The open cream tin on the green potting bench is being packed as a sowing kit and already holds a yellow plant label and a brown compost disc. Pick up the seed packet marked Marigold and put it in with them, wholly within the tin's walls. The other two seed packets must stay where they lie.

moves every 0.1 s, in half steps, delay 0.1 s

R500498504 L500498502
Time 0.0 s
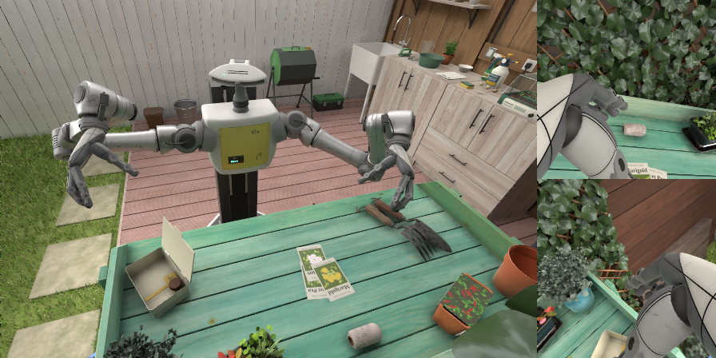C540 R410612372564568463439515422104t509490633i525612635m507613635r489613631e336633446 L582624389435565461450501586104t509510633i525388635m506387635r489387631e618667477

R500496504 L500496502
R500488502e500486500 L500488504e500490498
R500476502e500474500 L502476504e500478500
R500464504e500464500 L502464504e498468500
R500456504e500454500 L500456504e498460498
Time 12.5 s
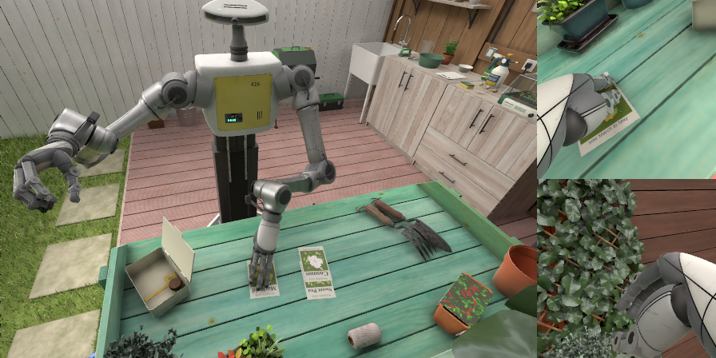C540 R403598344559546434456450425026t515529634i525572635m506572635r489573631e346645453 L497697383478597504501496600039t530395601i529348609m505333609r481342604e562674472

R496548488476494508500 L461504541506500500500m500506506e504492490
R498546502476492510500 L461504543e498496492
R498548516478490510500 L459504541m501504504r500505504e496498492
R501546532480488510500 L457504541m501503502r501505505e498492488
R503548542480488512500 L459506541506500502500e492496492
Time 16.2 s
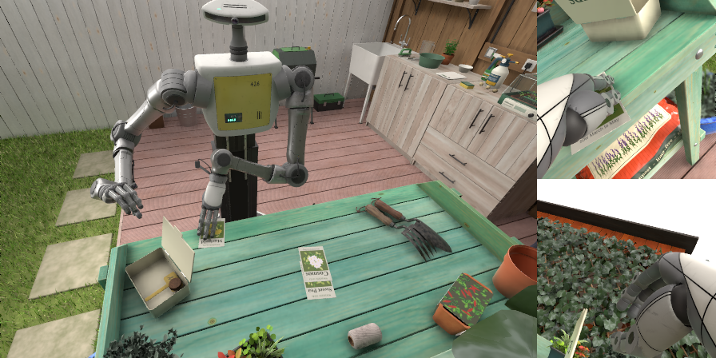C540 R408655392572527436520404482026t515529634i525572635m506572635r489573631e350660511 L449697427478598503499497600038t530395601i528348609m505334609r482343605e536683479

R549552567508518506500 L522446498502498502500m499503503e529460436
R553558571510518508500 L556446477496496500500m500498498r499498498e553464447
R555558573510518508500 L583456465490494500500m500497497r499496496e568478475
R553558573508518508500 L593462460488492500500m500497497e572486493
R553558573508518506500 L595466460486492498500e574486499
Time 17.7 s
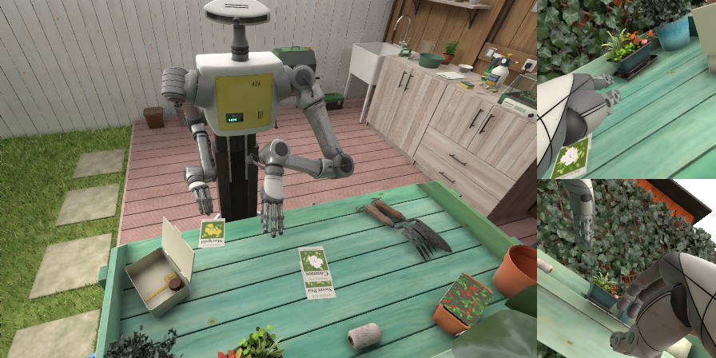C540 R451695431533551421520414453026t515529634i525572635m506572635r489573631e415663561 L504671403481595474484523596038t530395601i528348609m505335611r481344606e581668476

hold
hold
hold
hold
R498500502 L498500502
hold
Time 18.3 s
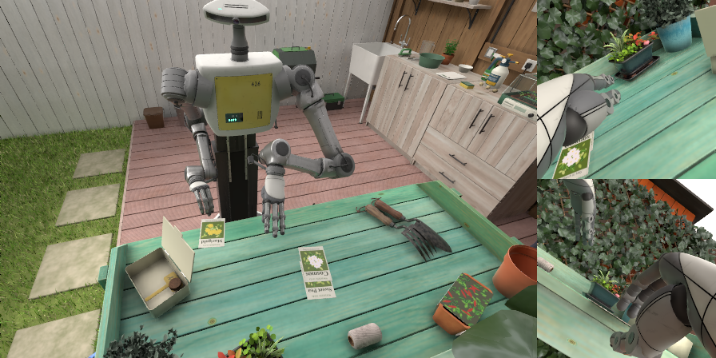C540 R451695431533552421520414453026t515529634i525572635m506572635r489573631e414663561 L504671403481594473483524596038t530395601i528348609m505335611r481344606e581668476

hold
hold
R506498484t501504500i500496500m500496500r500496500
R513498464t501505500i500495500m500495500r500495500e493528470
R517498456t501505500i500495500m500495500r500495500e489534462
R519498456t501505500i500495500m500495500r500495500e493534462
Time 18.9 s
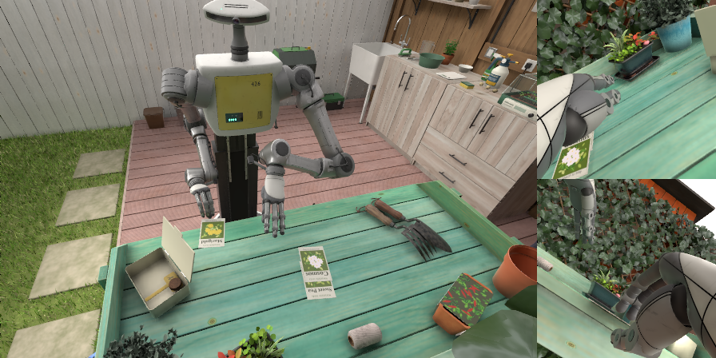C540 R453695426533551421520414453018t516533634i525568636m506568635r489569631e414666558 L504671403481594473483524596038t530395601i528348609m505335611r481344606e581668476

R517498460t501505500i500495500m500495500r500495500e499530464
R515498466t501505500i500495500m500495500r500495500e501526468
R510498480t501504500i500494500m500495500r500495500e502516480
Rt501504500i500494500m500497500r500495500e500506492
Rt501504500i500500499m500500499r500495500
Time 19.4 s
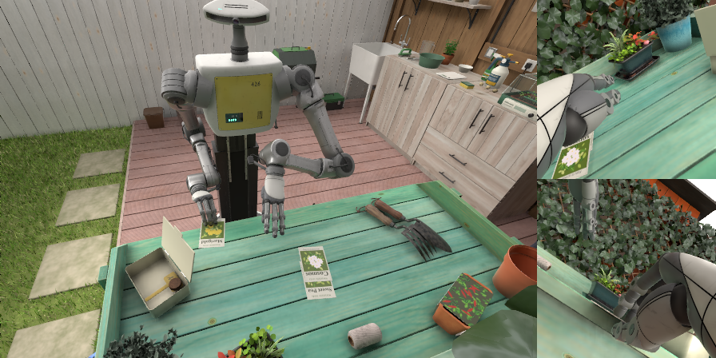C540 R457695417533551421520414453005t517540635i525561636m506561636r489561632e413673550 L504671403481594473483524596038t530395601i528348609m505335611r481344606e581668476

Rt500504499i499497499m500498499r500494500
Rt501509496i499493497m500496498r500498499
Rt501515494i498489496m500494497r500496498
R498498500t501515494r500496498
R496480498t501514495m500494498r500497499
R496458496t501513495
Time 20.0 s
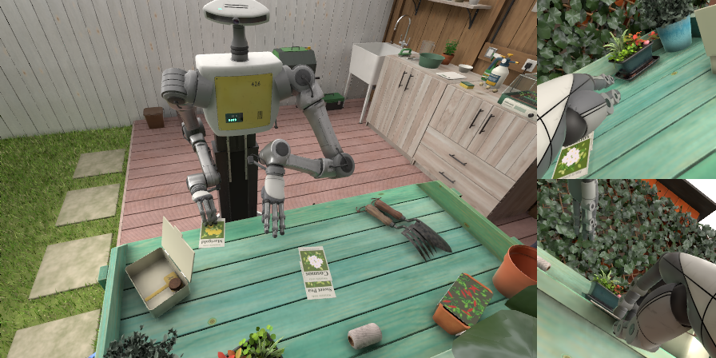C540 R456695417533551421520414453001t517543633i525559635m507561635r489557631e413674549 L504671403481594473483524596038t530395601i528348609m505335611r481344606e581668476

R498430490t500512496
R500410480t500511496m499497499
R509408460500498500500t500511496r500498499
R523418438498494500500t500510496
R533428423498492498500t500510497
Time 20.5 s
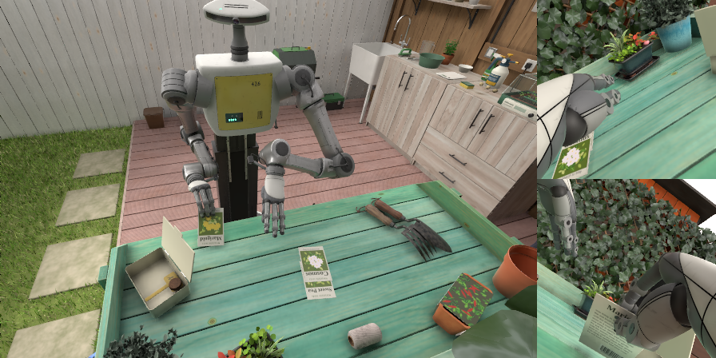C540 R458675410534552421521414453000t518545633i524559635m506558635r489556631e412676545 L504671403481594473483524596038t530395601i528348609m505335611r481344606e581668476

R537434417498492498500t499510497
R539436415498492500500t499510497e488552358
R539436415498492500500t499510496i499491497e469542340
R537438413498494500500t499510496e459528331
R537438413498494500500t499510496r500498499e467514331
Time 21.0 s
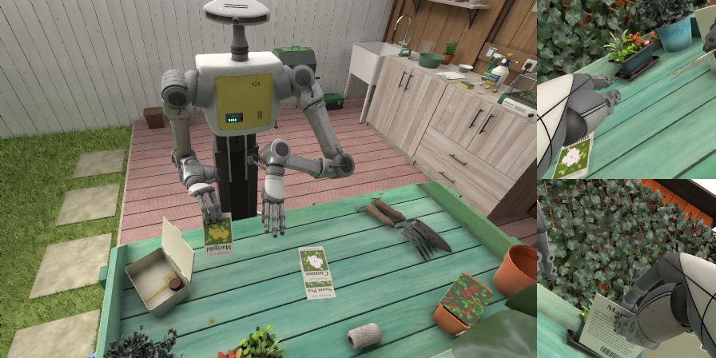C540 R468658387540551424524414455000t518545633i525559635m506558635r489556631e408691510 L504671402481594473483524596038t530395601i528348609m505335611r481344606e581668476

R539436413498492498500t499510496e483500338
R537436415498492498500t499510496 L500498502
R519436418500490500500t498510496 L500498502
R493436422502488502500t498510496
R449442437504488504500t498510496
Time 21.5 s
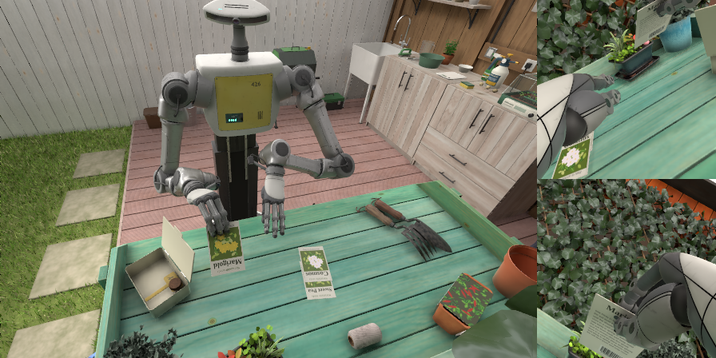C540 R476641364546551428528414457000t518545633i525558635m506558635r489556631e401690468 L504671402481594473483524596038t530395601i528348609m505335611r481344606e581668476

R415450455506488504500t498510496
R397454466506488506500t498510496
R397454468506486506500t498510496
R399454466506488506500t498510496
R401460468508488506500t497510496
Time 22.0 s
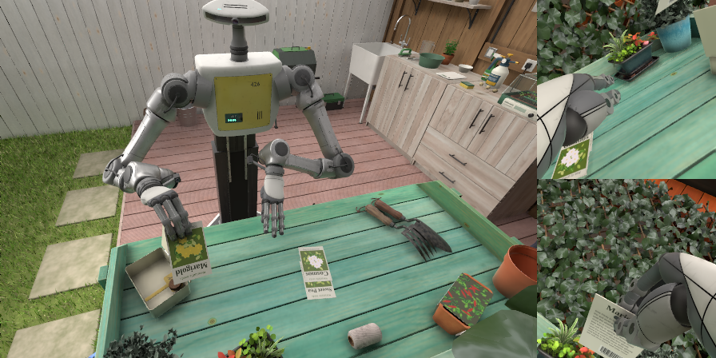C540 R453629352552557437537418456000t518545633i525558635m506557635r489556631e367667449 L504671402481594473483524596038t530395601i528348609m505335611r481344606e581668476

R406484478510484506500t497510497
R412514491512480504500t497510497
R430552511514478502500t497510497
R450580525516476502500t497510496
R462592529518476502500t497510496i498491496
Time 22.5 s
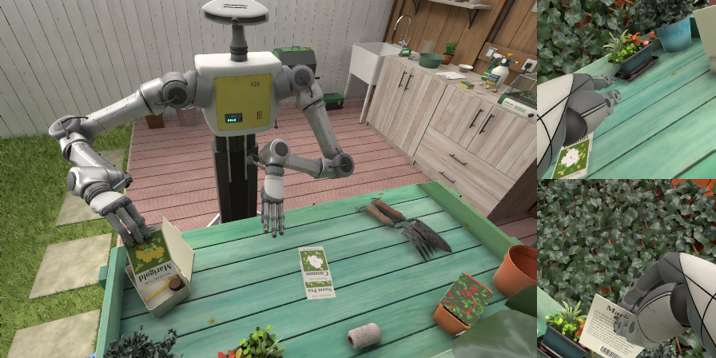C540 R431634350560565453547424455000t518545633i525558635m506557635r489556631e337627453 L504671402481594473483524596038t530395601i528348609m505335611r481344606e581668476

R464586527516478500500t497510496
R470568523512482500500t497510496
R478548520510486502500t497510497
R490526514t496510497
Rt496510496
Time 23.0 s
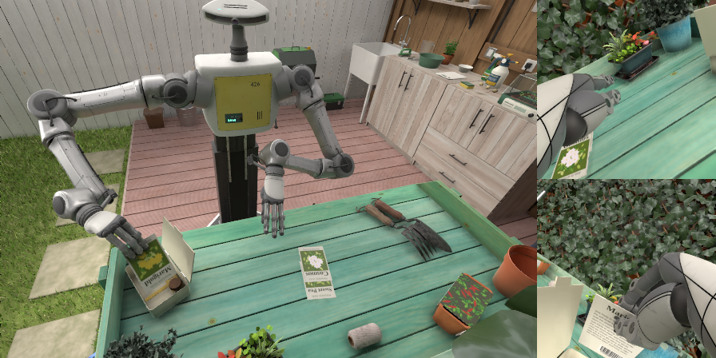C540 R423653356566570471555430455000t518545633i525558635m506557635r489556631e334603449 L504671402481595473483524596038t530395601i528348609m505335611r481344606e581668476

Rt496511496
R504496504t496510496r500497499
Rt496510496
Rt496510496
R502496504t496510496
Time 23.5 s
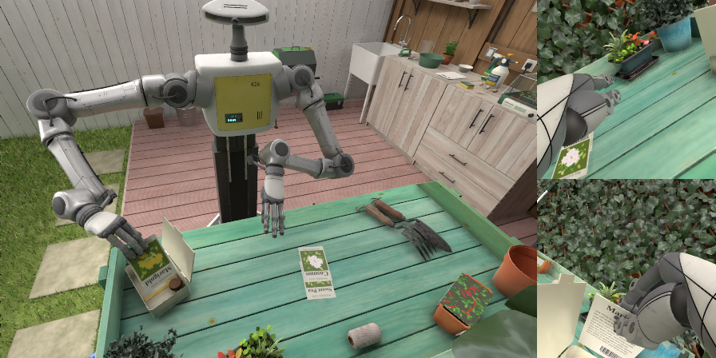C540 R423653357566570472555430455000t518545633i525558635m506557635r489555631e334603449 L504671402481595473483524596038t530395601i528348609m505335611r481344606e581668476

R504496506t495511496
Rt495511496m500499500
Rt495510496
Rt495510496
Rt495510496
R504506502498502500500t495510496
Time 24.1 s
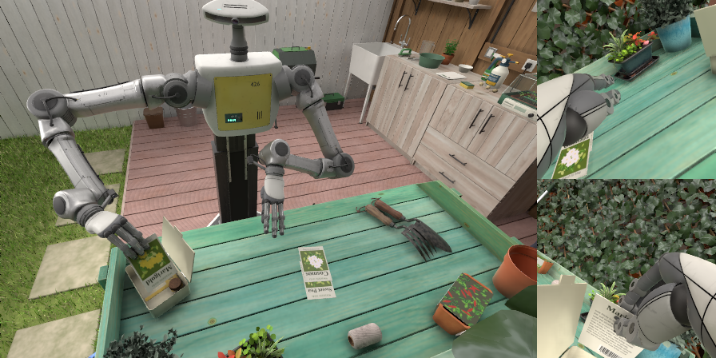C540 R424653357566570472555430455000t518545633i525558635m506557635r489555631e334603449 L504671402481595473483524596038t530395601i528348609m505335611r481344606e581668476

R510522500496504502500t495510496
R512536498496504504500t494510496i499491497
R512546496t494510496
R510548494t494511496
R508546494t494511496i498492497
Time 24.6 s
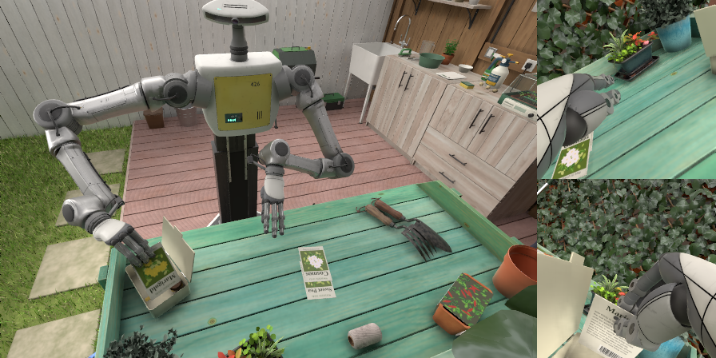C540 R426662355564570469555430455000t518544633i525557635m506557635r489555631e335611448 L504671402481595473483524596038t530395601i528348609m505335611r481344606e581668476

R508540496t494511496
R506530500t494511496
R504516502t497505498i499496498r500499499
R500506504t500499500i501500500m500499500r500500501
Rm500501500r500501500
